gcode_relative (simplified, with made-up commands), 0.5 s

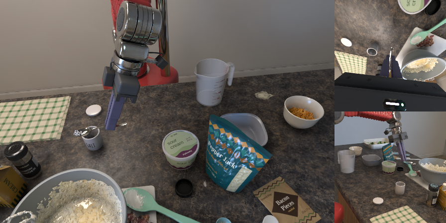R 463 421 1088, 37 -19 -91, 55 84 5, 7. Camera 686 828 1547, -53 -48 -70, -64 77 -5

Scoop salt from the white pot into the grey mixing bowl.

G91 G1 X37.8 Y38.2 Z17.3 A5.6 B-1.9 C14.9 S0.0
